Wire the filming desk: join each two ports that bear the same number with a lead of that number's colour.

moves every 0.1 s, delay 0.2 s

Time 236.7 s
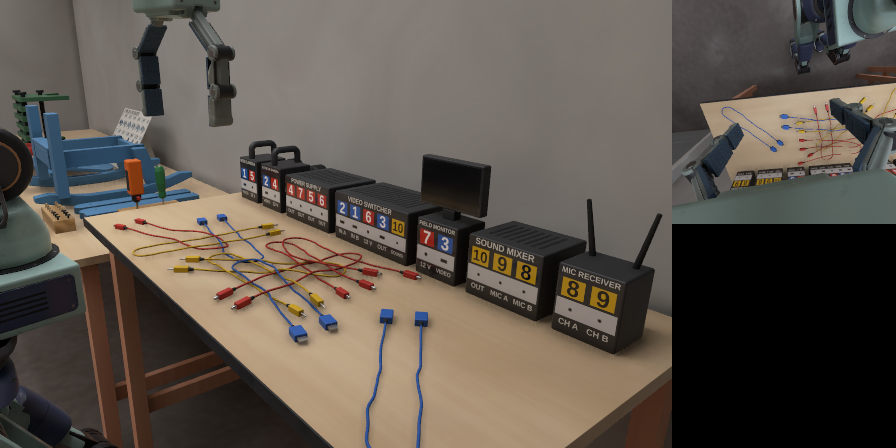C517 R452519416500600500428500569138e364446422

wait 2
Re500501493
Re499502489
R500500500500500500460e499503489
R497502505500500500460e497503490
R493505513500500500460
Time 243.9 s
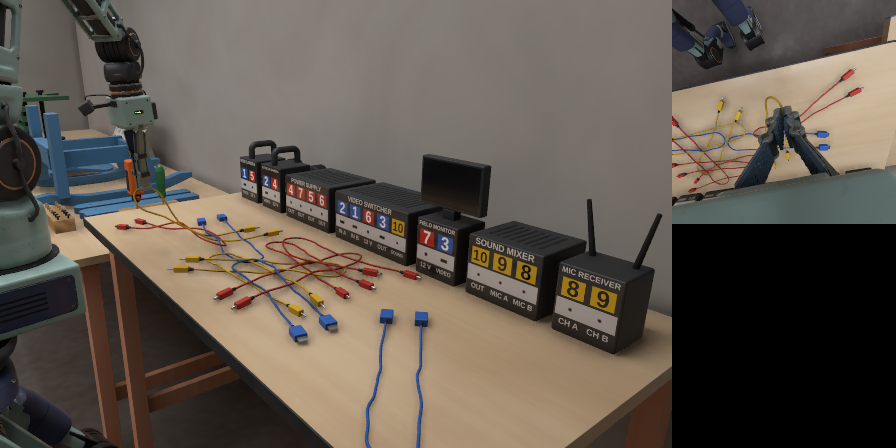C517 R393563536505600504435500576003e379447458

R512452506497501501500
R513453506
R514453507498500500500
R513453506
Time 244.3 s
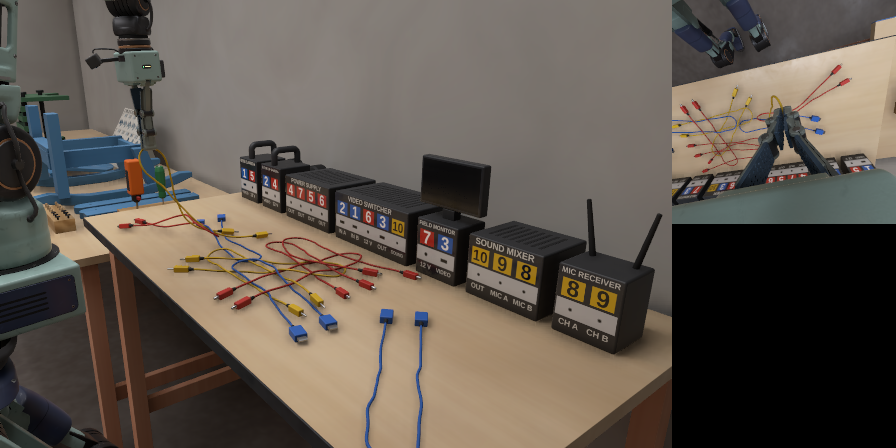C517 R398541538504600499435503576003e379447456

R512453506500500500500
R511453506
R511453506501500500500
R510453505501500499500
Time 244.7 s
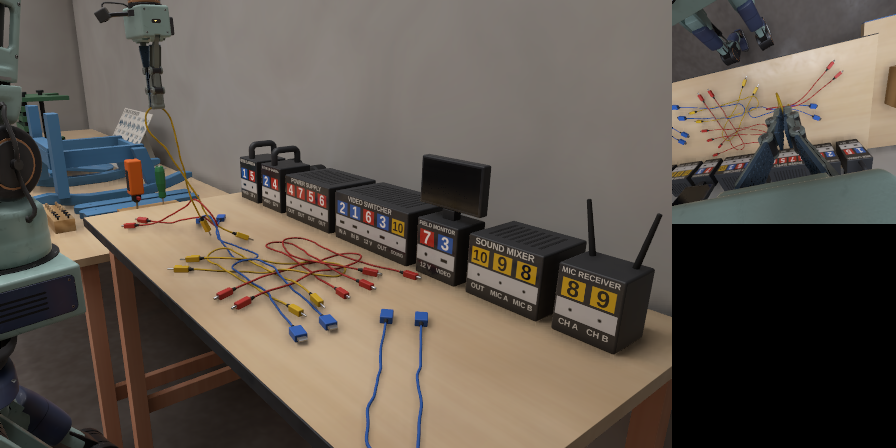C517 R404520541503600498435504576003e380447457

R509454504502500499500
R507457504505500498500
R506461504508500497500
R505467503509500497500
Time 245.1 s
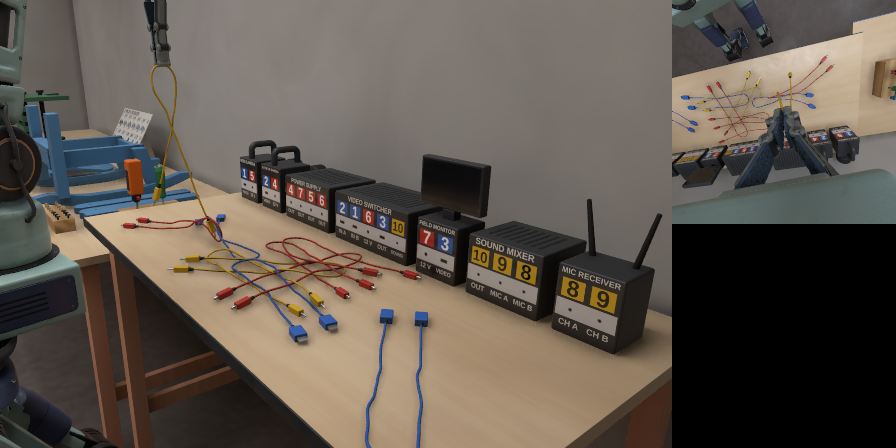C517 R408499543504600500435502576002e382448460

R504474502509500497500
R503483502506500497500
R502490502504500498500
R501496502
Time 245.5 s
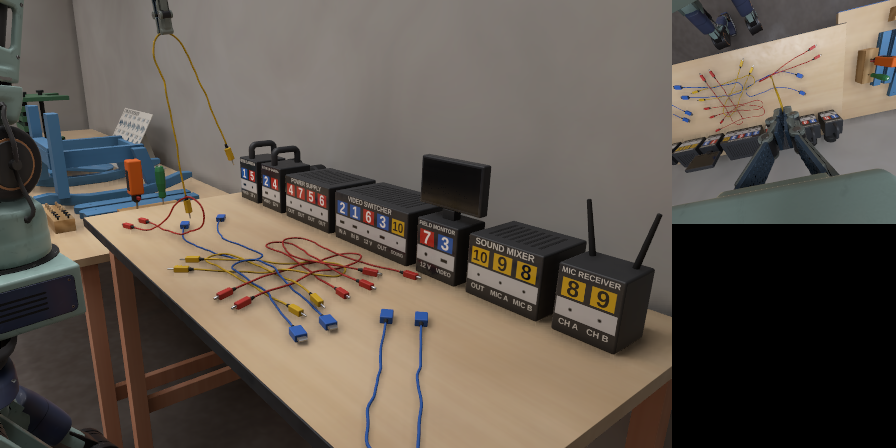C517 R410484545508599513435495576003e381447457

hold
hold
hold
hold
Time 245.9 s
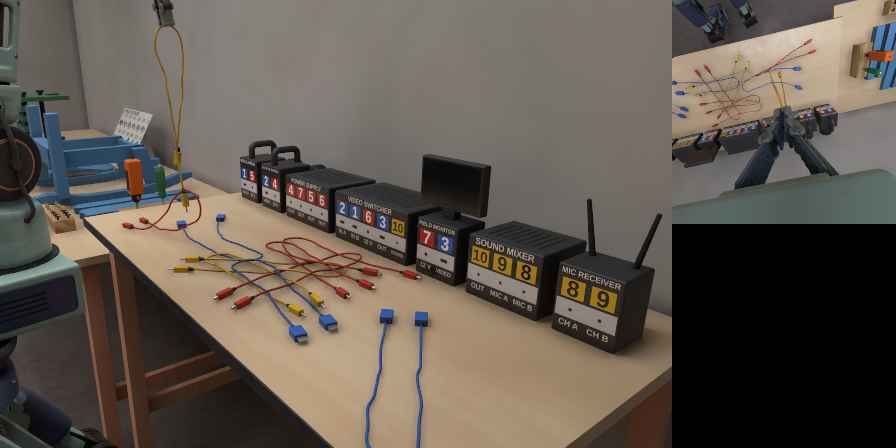C517 R411481545510598516435494575003e380447456

hold
hold
hold
hold
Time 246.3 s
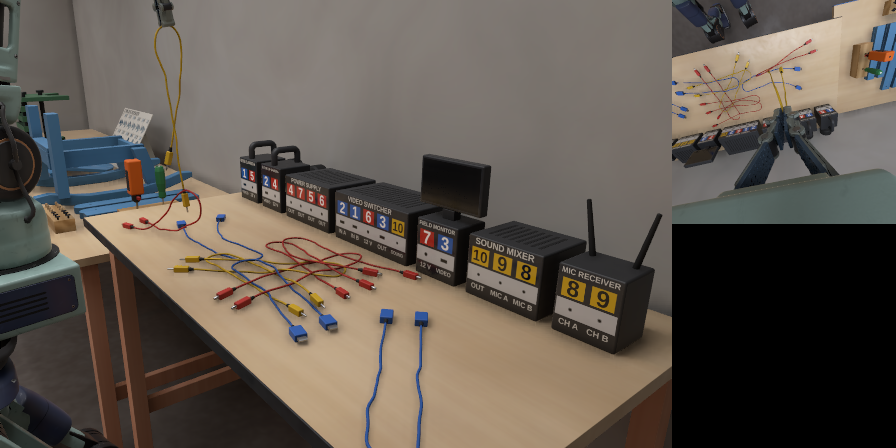C517 R411481545510598516435494575003e380447456

hold
hold
hold
hold
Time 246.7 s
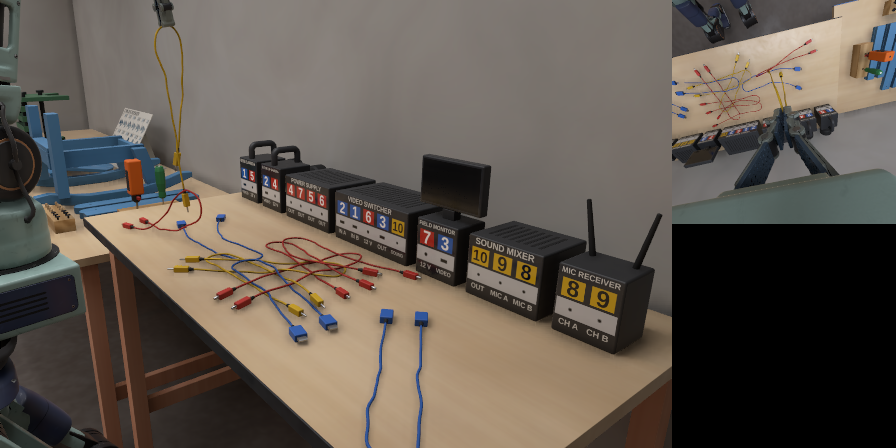C517 R411481545509598516435494575003e380447456

hold
hold
hold
hold
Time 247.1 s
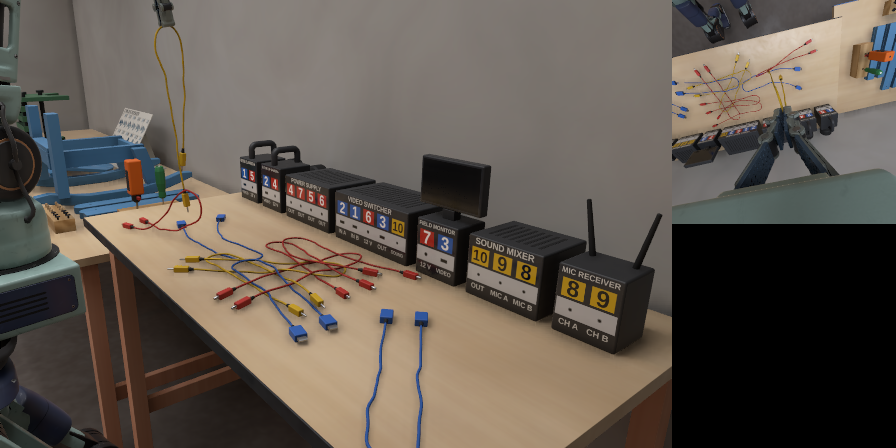C517 R411481545509598516435494575003e380447456

hold
hold
hold
hold
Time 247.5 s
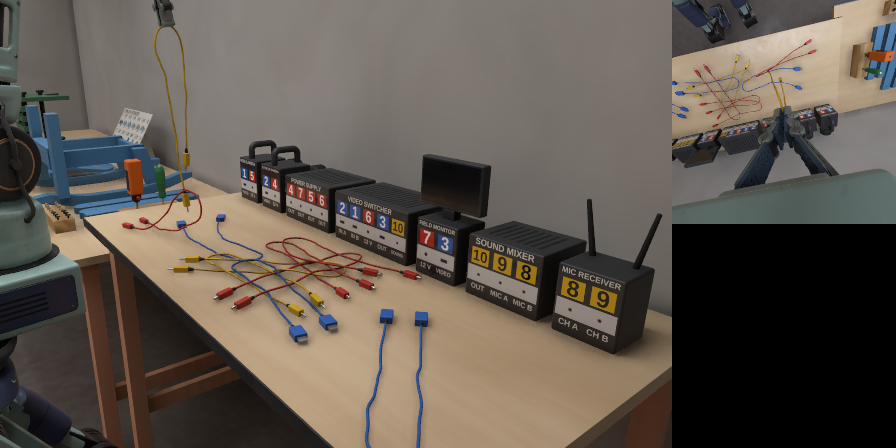C517 R411481545509598516435494575003e380447456

hold
hold
hold
hold
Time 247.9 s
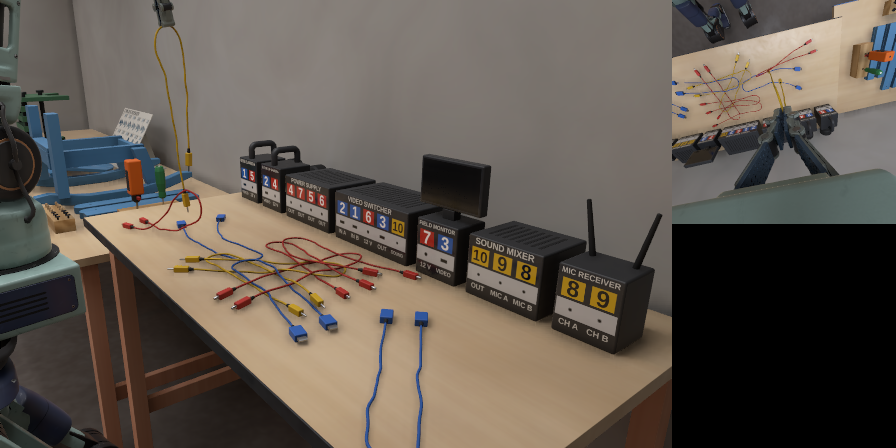C517 R411481545509598516435494575003e380447456

hold
hold
hold
hold
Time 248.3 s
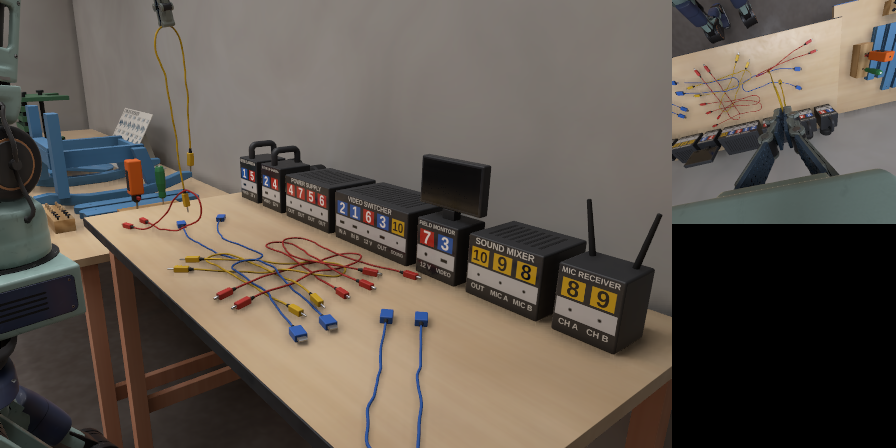C517 R411481545509598516435494575003e380447456

hold
hold
hold
hold
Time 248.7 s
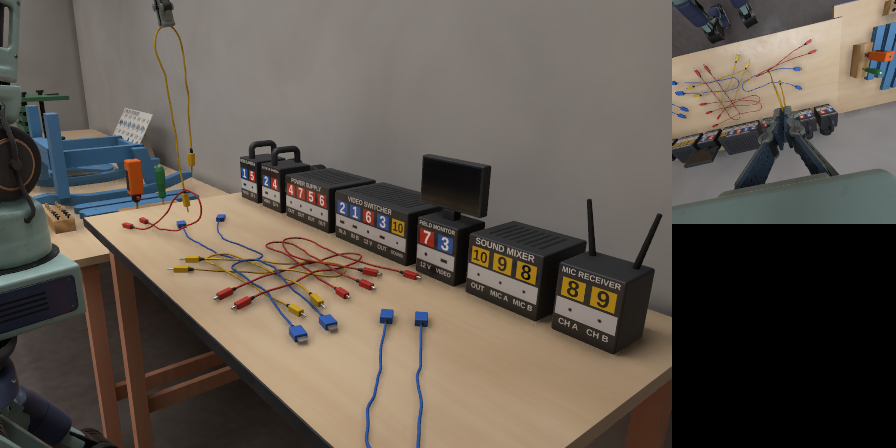C517 R411481545509598516435494575003e380447456

hold
R506500504501500500500
R512500507
R515500509501500499500
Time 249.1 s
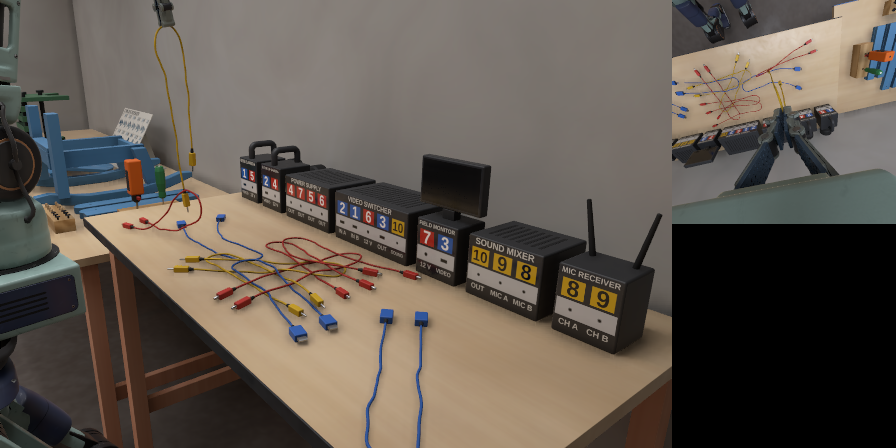C517 R411481545510598516435494575003e380447456

R515500509
R515500509502500499500
R515500509502501499500
R515500509502500498500
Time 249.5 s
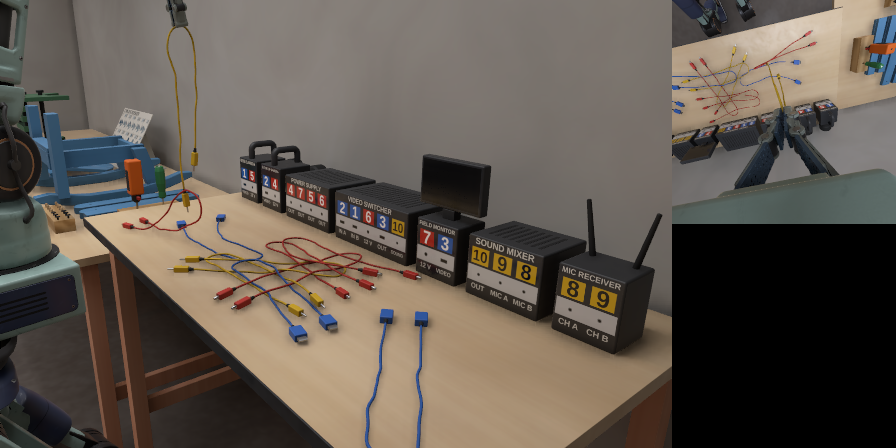C517 R417481549510598518435493575003e383448460

R515500509502500498500
R515500509
R515499509502500499500
R515500509502500498500
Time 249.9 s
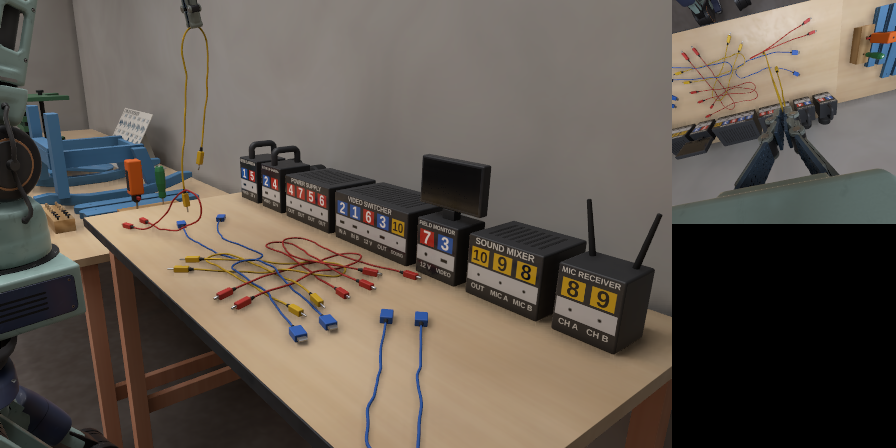C517 R424482553512597520435492576003e385449464

R513500507503500498500
R508500505
hold
hold
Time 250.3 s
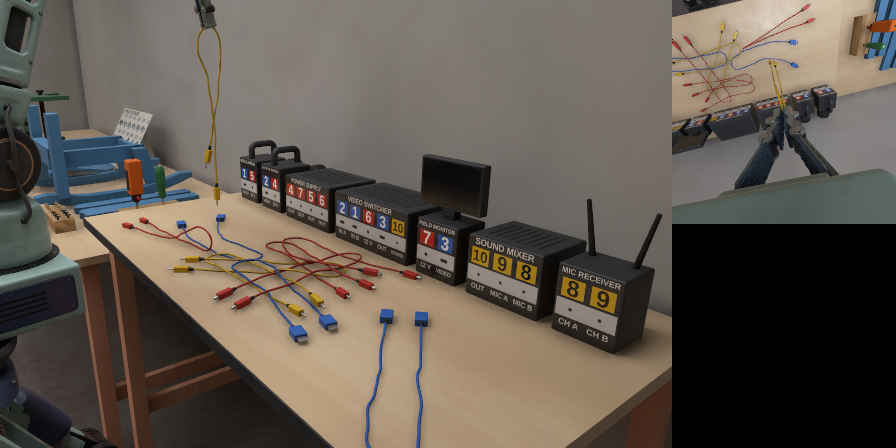C517 R430482556514596523435491575003e388450467

hold
hold
hold
hold
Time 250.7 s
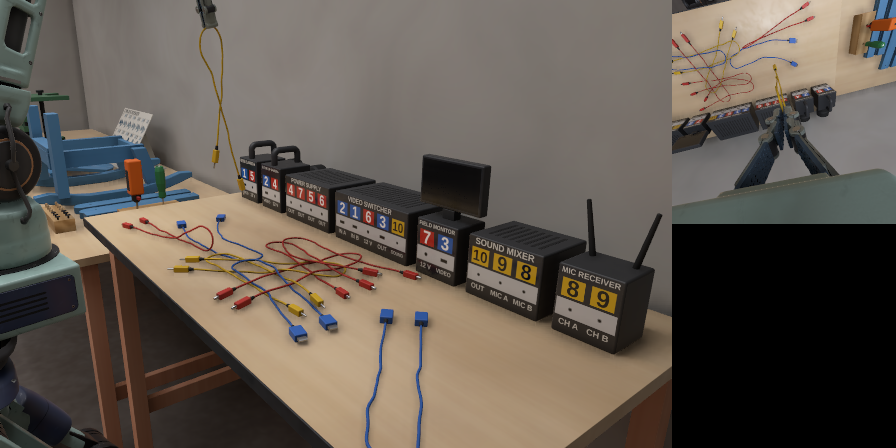C517 R430481557514596524435491575003e388450467

hold
hold
hold
hold
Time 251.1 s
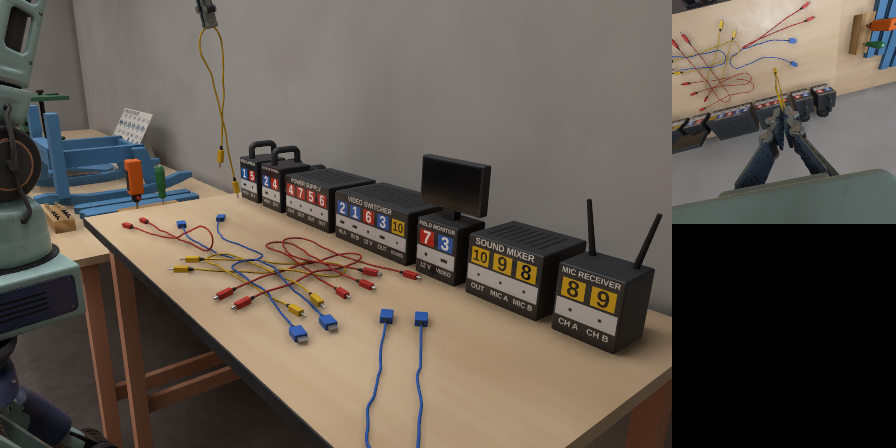C517 R430481557514596524435491575003e388450467

hold
hold
hold
hold
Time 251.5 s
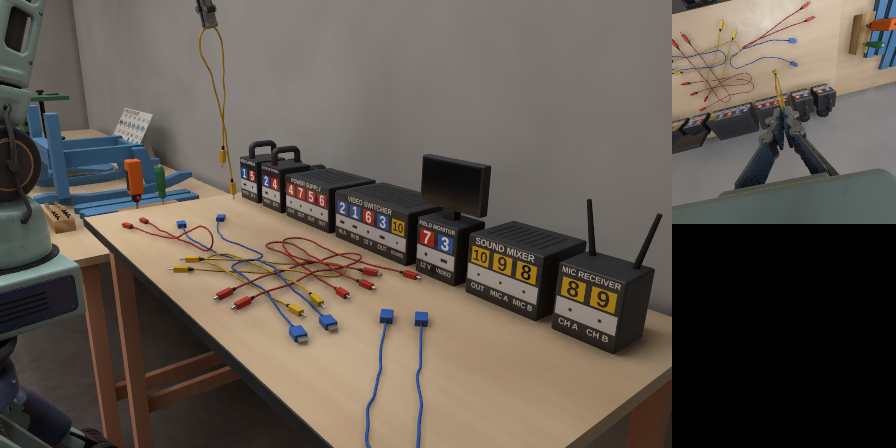C517 R430481557514596524435491575003e388450467

hold
hold
hold
hold
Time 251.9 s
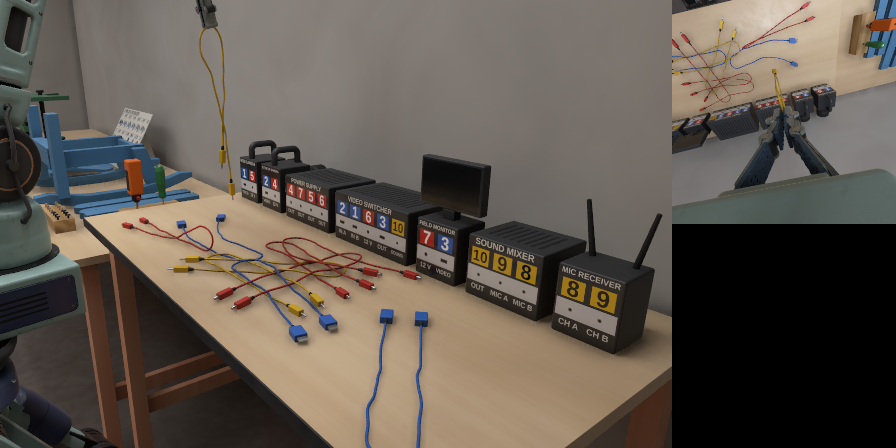C517 R430481557514596524435491575003e388450467

hold
hold
hold
hold
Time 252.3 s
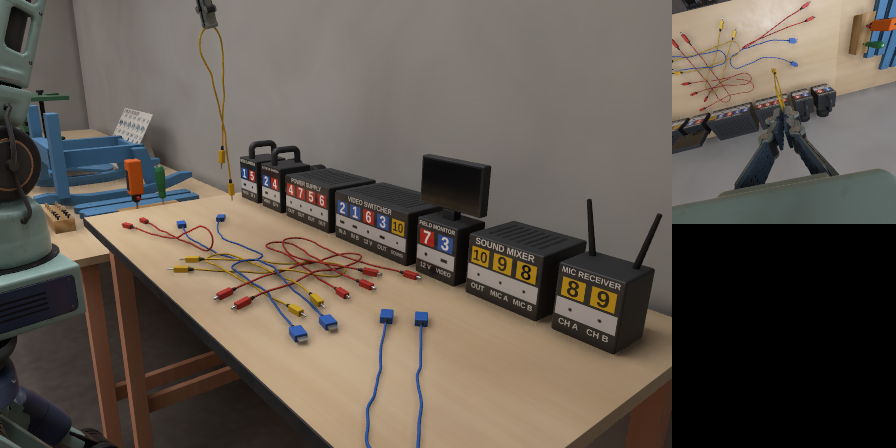C517 R430481557514596524435491575003e388450467

hold
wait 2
R502500498
R505500495499500500500
R509500491498500500500
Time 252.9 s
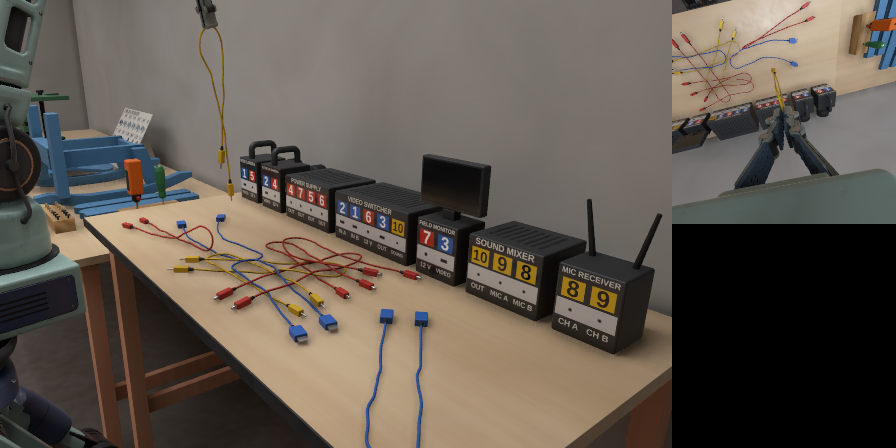C517 R430481557514596524435491575003e388450467

R513500487498501500500
R519500482498501500500
R523499477498500500500
R528500472498500499500
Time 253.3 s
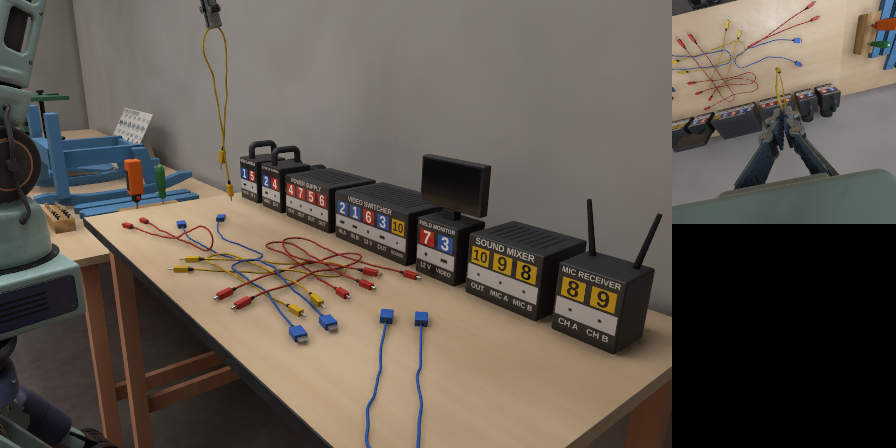C517 R434482553514597522435493576003e388450466

R532500467498501499500
R536499462497501499500
R541500458497501499500
R547500454497501498500
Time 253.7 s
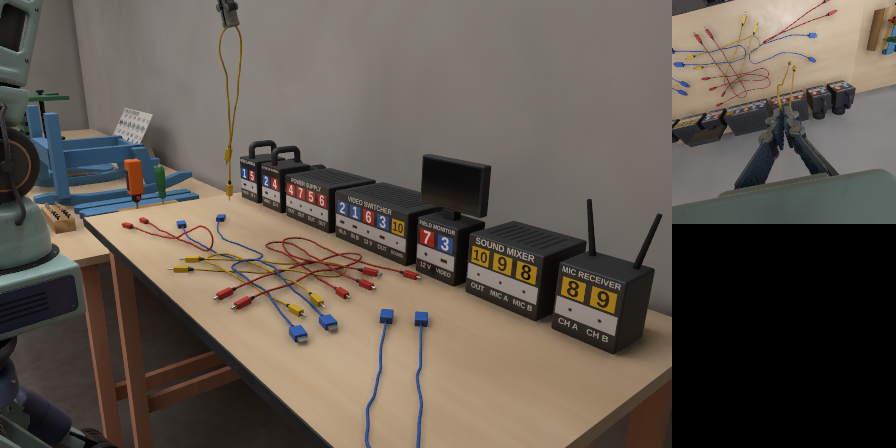C517 R446481541515597519435495576003e390449461

R551499450498501498500
R553500447498501497500
R554500446498501497500
R555500446499501496500
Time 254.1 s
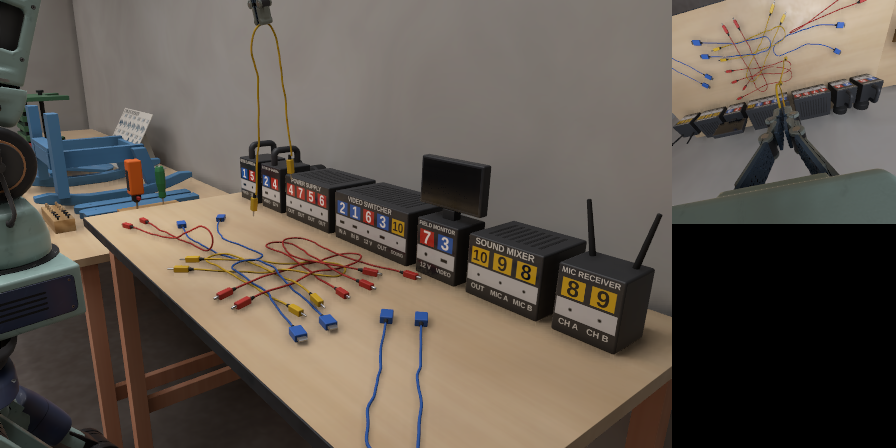C517 R466481521517597515436499577003e394449457

R555500447499501494500
R555500446499501491500
R555499446500502489500
R555499446500502487500
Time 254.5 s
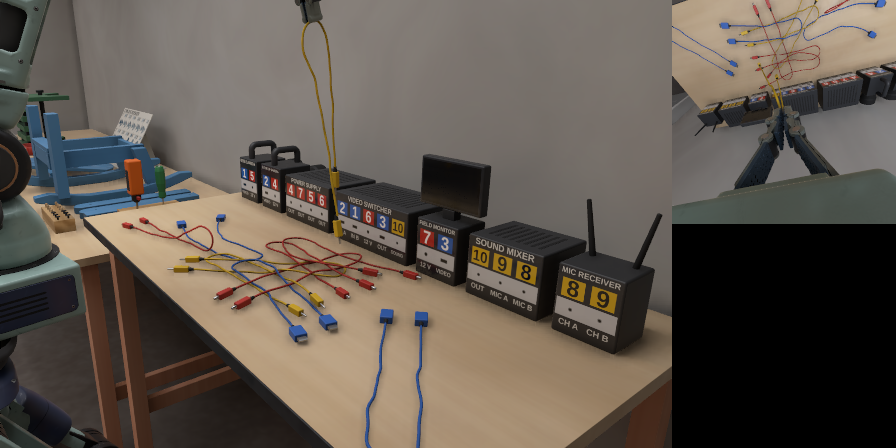C517 R487482500521597514437502578003e402450454

R555499447499501486500
R556500447498502485500
R557500446497502484500
R555499447497502484500
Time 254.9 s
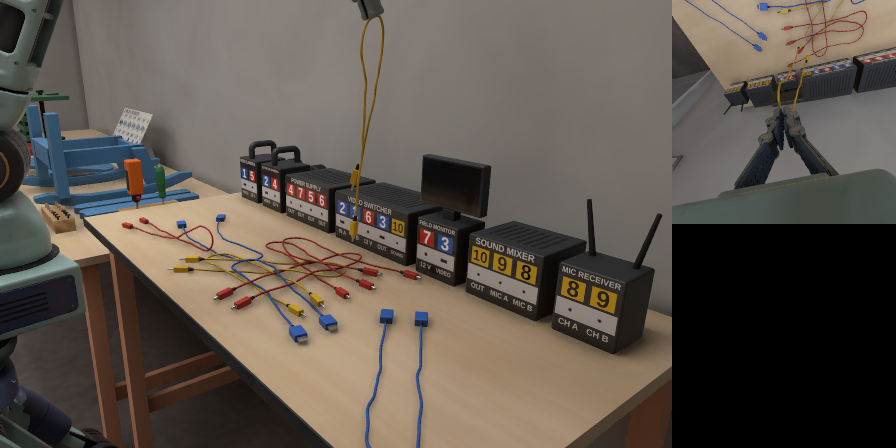C517 R514481473539591513440514579002e408452449

R554498449497502483500
R551498453496502483500
R547499456496502484500
R541500462496502486500
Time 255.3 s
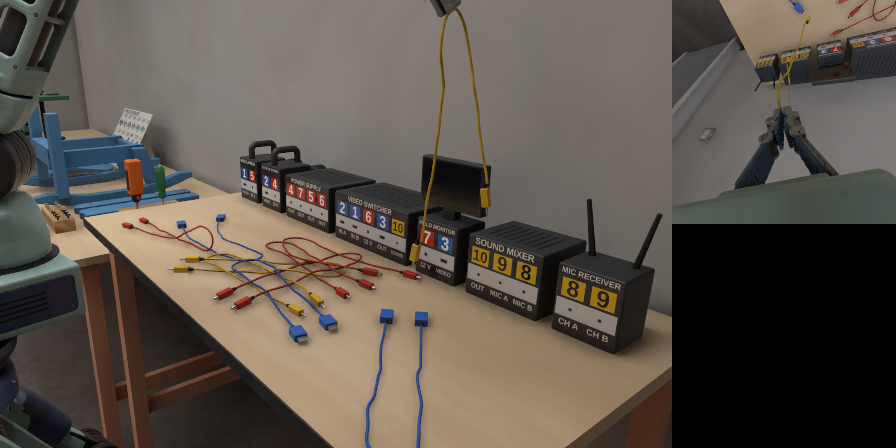C517 R538481449558581508447530579002e415455444

R537503466496502487500
R532510472497502490500
R527520476497502494500
R522531482498501499500
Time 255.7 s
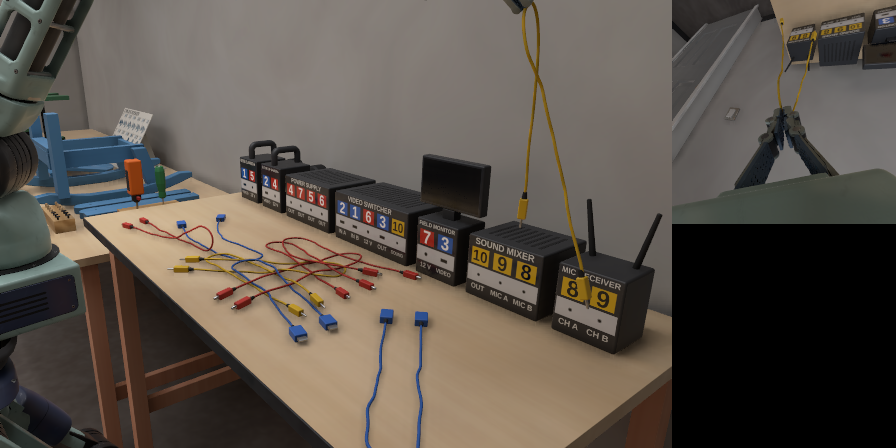C517 R557482431574568502457545578002e421458440

R515540489499501503500
R500546506501500510500
R484550524503500517500
R475550534504500521500
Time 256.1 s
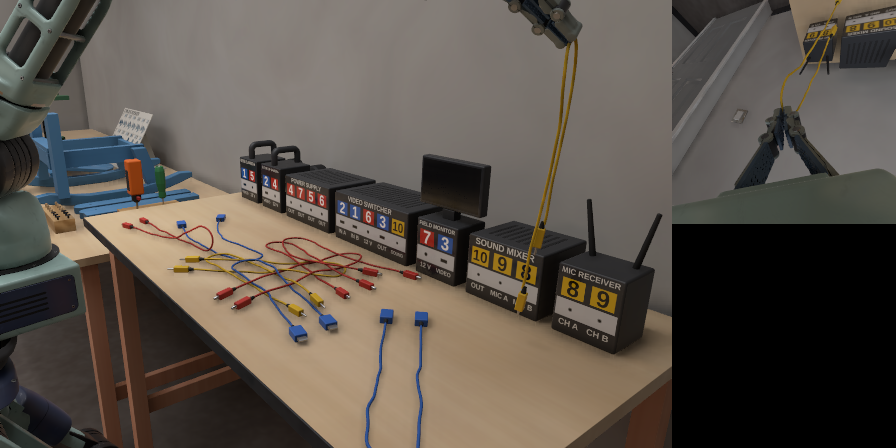C517 R566495422575566498460548578002e428462437

R471552537504499522500
R470553537503499522500
R470552538503499522500
R470552538502500521500
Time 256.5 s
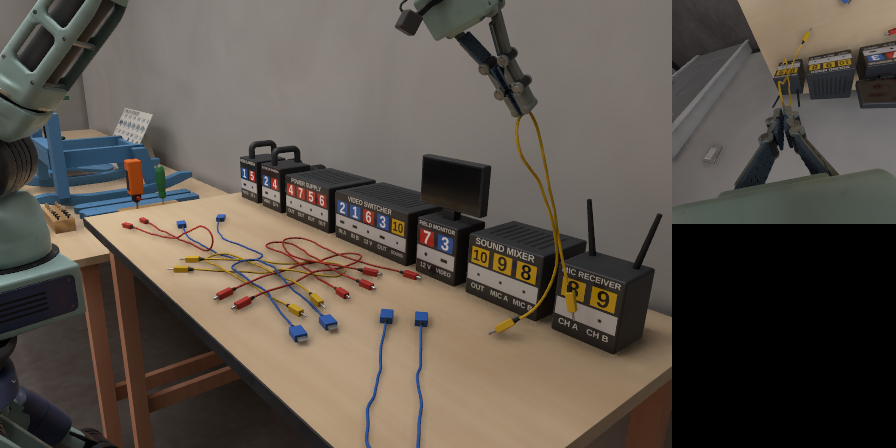C517 R557517435554584503448531580002e432466442

R471552537501500520500
R471550537500500519500
R471551538499500518500e514519522
R472551538499499513500e505511523
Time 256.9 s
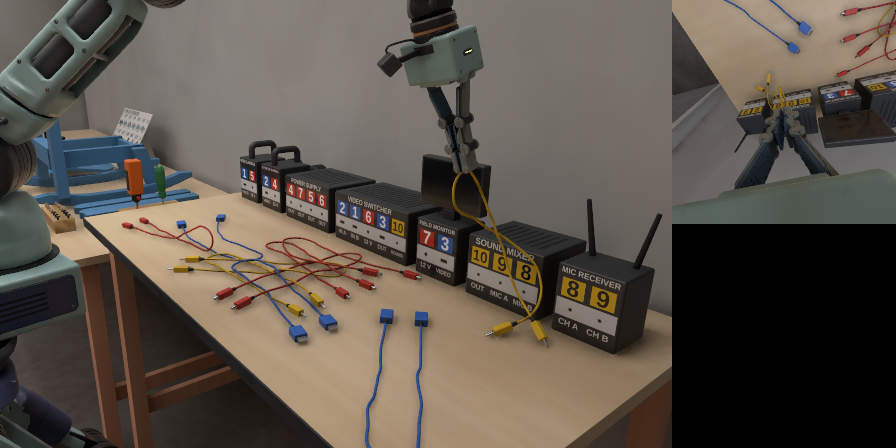C517 R545537449529595505442513580002e438472448

R472551537500500507500e496502521
R472550536500500503500
R473549537
R473549537
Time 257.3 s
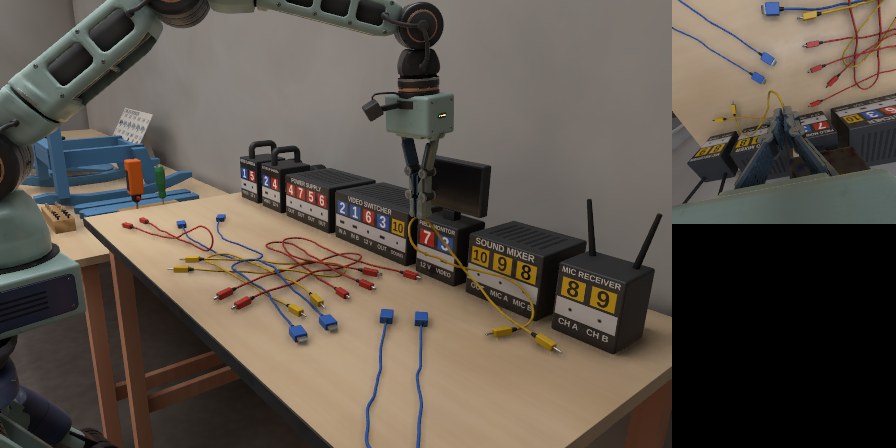C517 R531563468506600504440500580002e440477457

R474547535
R478539529
R483532523
R488522516
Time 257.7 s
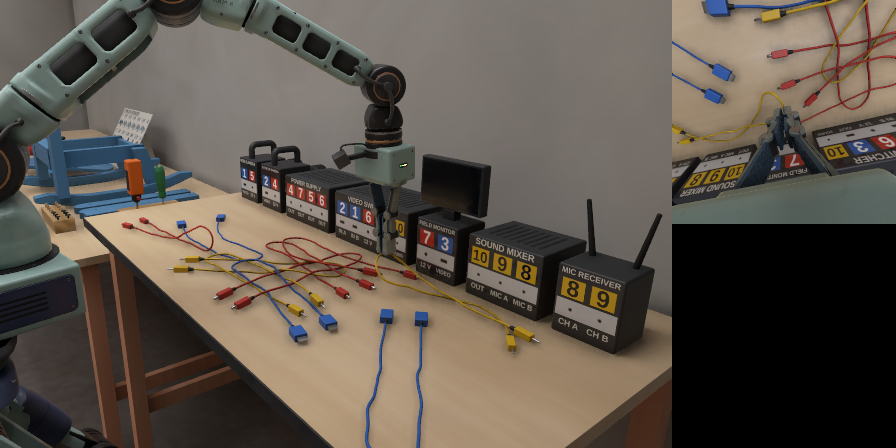C517 R519584484506600504440500580002e437476466

R493513510500500500531
R496506504
R499502501
R500499500501500500500
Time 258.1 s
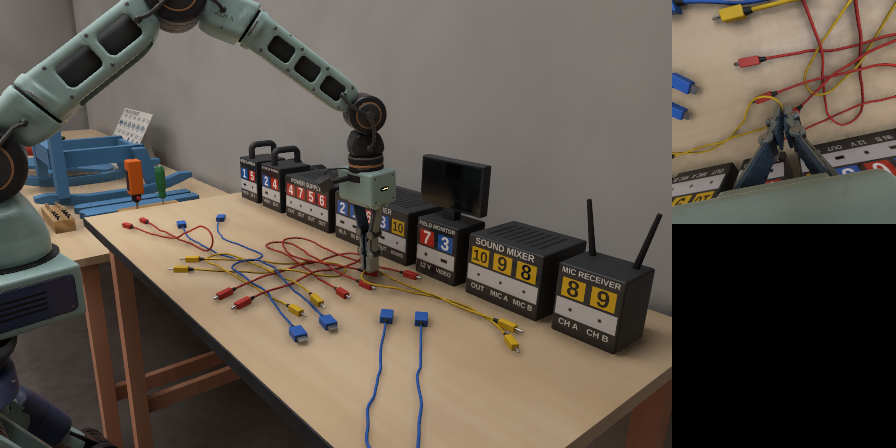C517 R513594491506600504440500580005e436478471

hold
hold
hold
hold
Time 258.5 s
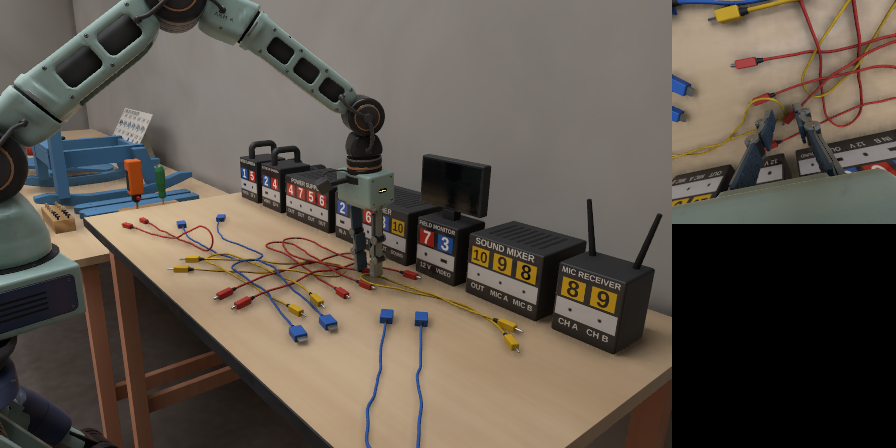C517 R513595491506600504440500580034e436478470

R500481500
R499463499
R497458498
R497467498
R499482499
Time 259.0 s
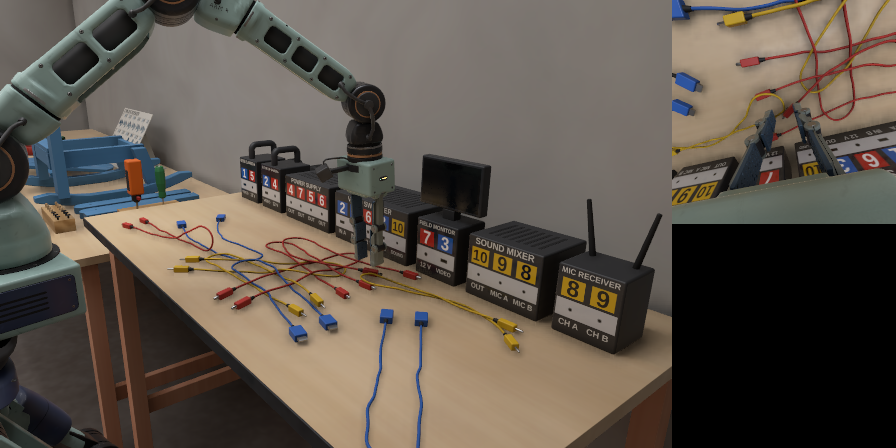C517 R513587491506600505440500580034e434475469

R499494500
hold
hold
hold
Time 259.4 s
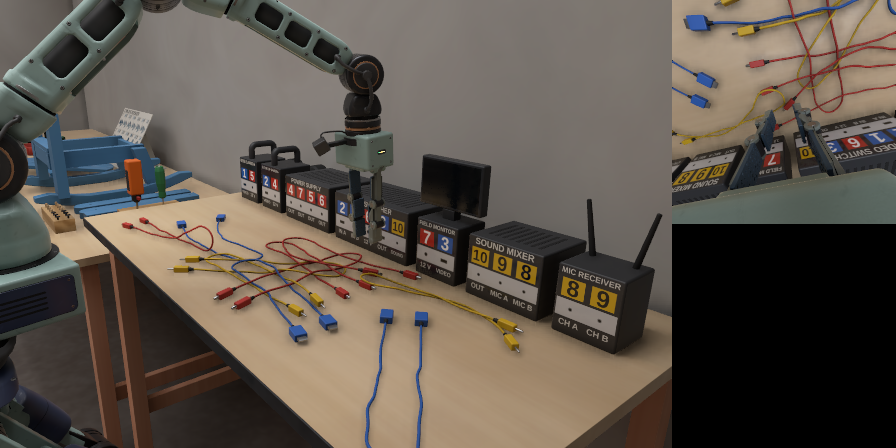C517 R512577491506600505440500580034e430471468

B500497499
B501492497
B501486494
B501481492
B501477490
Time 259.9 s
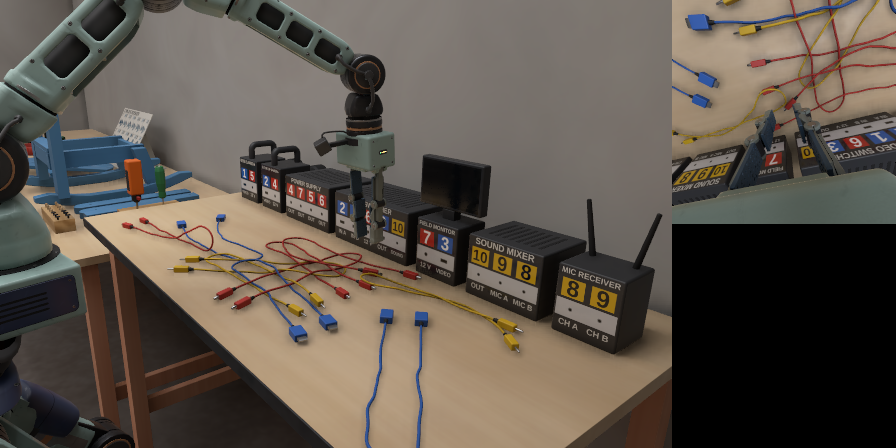C517 R513577489506600504440500580034e432471467

B502473488
B502470486
B502467485
B502465485
